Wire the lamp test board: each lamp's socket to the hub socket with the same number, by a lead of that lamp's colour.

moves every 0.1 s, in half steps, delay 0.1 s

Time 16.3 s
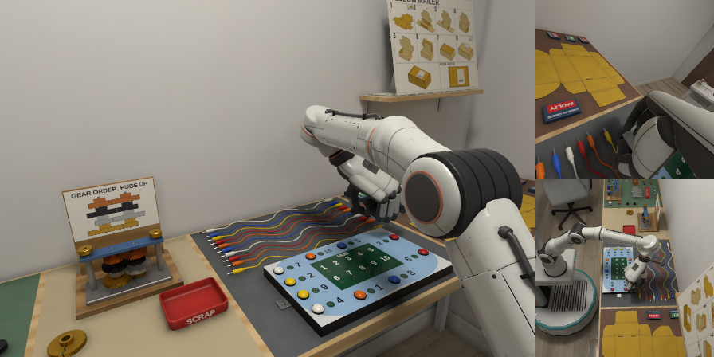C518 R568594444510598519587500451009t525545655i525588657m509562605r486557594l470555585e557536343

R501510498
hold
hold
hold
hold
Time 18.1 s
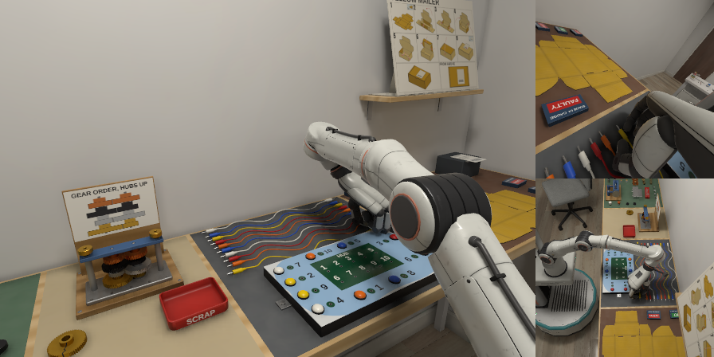C518 R572604450511598517583500445009t525545655i525588657m509562605r486557594l470555585e557546352

R501502498m500500501
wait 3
Rt500503500i500497500
Rt499505500i500495500
Ri500495500
Rt500504500i501495500
Rt500503500i500495500
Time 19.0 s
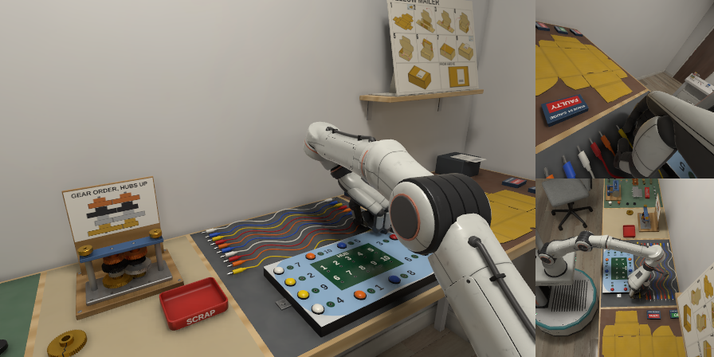C518 R572604450511598517583500445003t524549655i525584657m509561605r486557594l470555585e557547352

Rt500503500i500494500
Rt500503500i500494500
Rt500500499i500499499
Rt501502498i501498497m500500499r500500499l501500498
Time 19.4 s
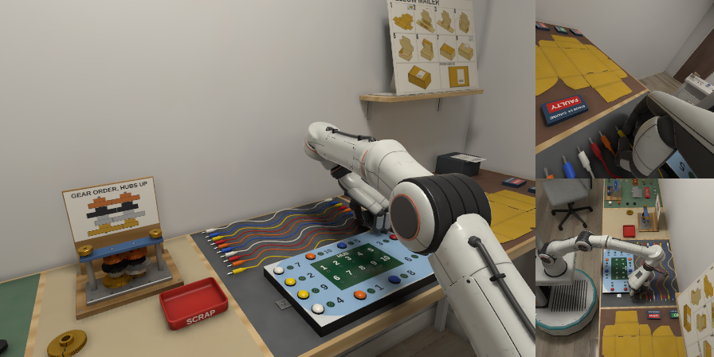C518 R572604450511598517583500445000t524552655i526579658m509561605r486557594l470555585e557547352

Rt501503498i501497497m500500496r500500496l501500496
Ri501496499m500500495
Rt500503499i500497499m500500495r500500496l501500496
R498502499t500504499i500496499m500500495r500500496l501501496
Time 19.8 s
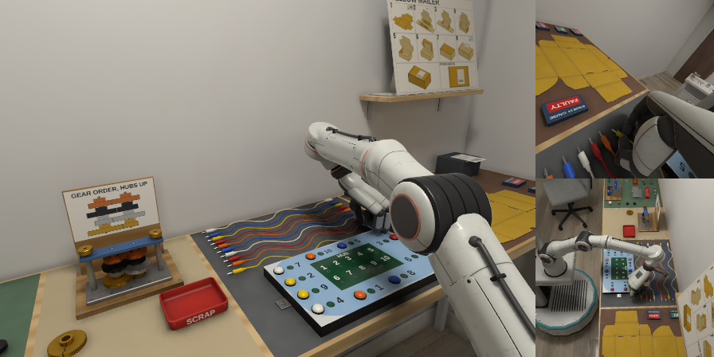C518 R572604450511598517583500445000t525553654i527578656m509562602r486557591l470556582e557546352

Rt500505498m500500496r500500496
Rt501506498i501495498m500500496r500501496l500501497
Rm500500496r500501496l500501497
Rm500500496r500501496l500501497
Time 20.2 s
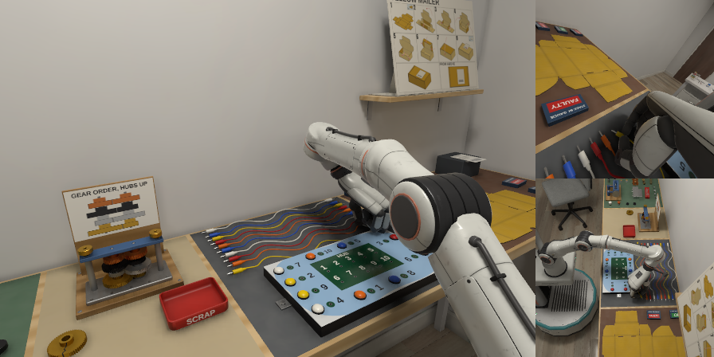C518 R572605450511598518583500445000t524553654i526577656m509562596r486557586l470557578e557546352

Rm500500496r500501496l500501497
hold
Rm500501497r499501497l500501498
R501496498499496502500
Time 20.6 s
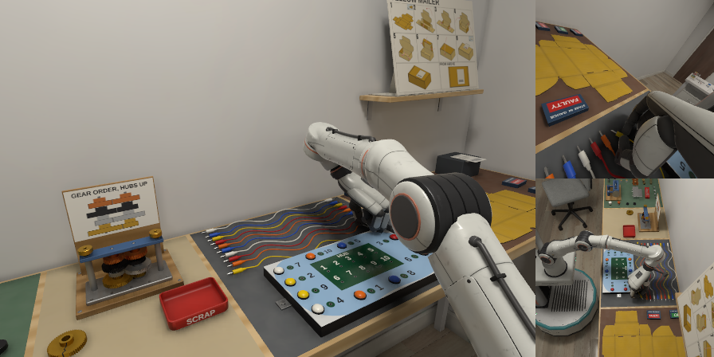C518 R571605450511598518583500445000t525553654i526577656m509562591r486558582l469558574e557546352

R501490498496492503500m500502498r499502498l500501499
R502480496491484504500t500503498i500496498
R498470495487474507500t500502499i500498499m500500501r500502500l501500501
R491466486487470507500m500499503r500500502l501499502
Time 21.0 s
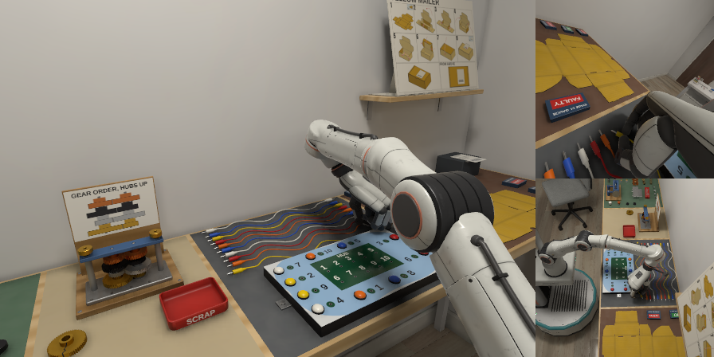C518 R571603450508599515587500451000t525553654i526577656m509564589r486560580l469559572e557545352

R482466477486470506500t500503499i500497499
R476468472485468503500i501496498r500500501
R473470466485468503500t501504498m500501499r500501499l500500499
R470472462485470503500t501505498i501495498r500501498l500501499
